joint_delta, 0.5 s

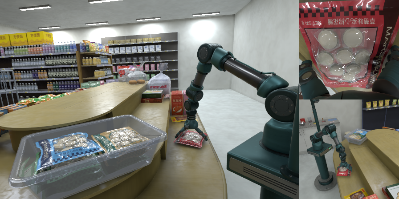R joints 9 57 105 0 18 -34, 567 -87 8, 0 0 -100, 91 42 0, 126, tips 0 -102 125, 35 101 130, 12 101 129, -12 103 129, -35 101 130. Camera -166 800 534, 79 -58 -20, -60 -80 -4

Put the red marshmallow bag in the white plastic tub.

R500515494500490500500i500501499m500500499r500500500l500500499
